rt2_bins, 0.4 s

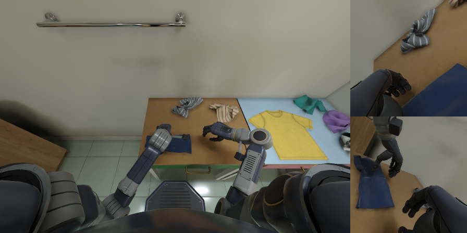R 381 -179 873, 17 27 -95, 57 76 32, 24, tips 15 27 124, 24 67 125, 6 66 125, -10 40 66, -21 39 59. L 402 42 826, 0 0 -100, -100 -1 0, 60, tips 15 -9 124, 21 -84 126, 4 -84 125, -13 -85 121, -27 -86 109. Base. Head 0 54. Camera 105 0 1447, 58 0 -81, 0 -100 0

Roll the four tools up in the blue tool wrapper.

0 123 139 127 111 140 85 189 128 128 128 128 128 128 128 128 128 128 128 128 128 128 128 125 136 139 128 128 128 94 128 128 128 128 128 128 128 128 128 128 128 128 128 128 128 128 128 128 128 128
